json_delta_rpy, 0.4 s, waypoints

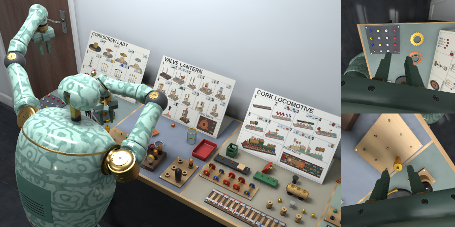R 420 105 106, 0 -1 -100, -86 51 0, 36. L 516 579 284, -1 0 -100, 97 -26 -1, 28. Base. Camera -683 -953 1299, 67 43 -60, 55 -84 2

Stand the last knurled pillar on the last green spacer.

{"right": {"position": {"x": 0.2, "y": 0.2, "z": -47.5}, "rotation": {"roll": 0.1, "pitch": 0.0, "yaw": -0.1}}, "left": {"position": {"x": 0.2, "y": -0.2, "z": -0.2}}}
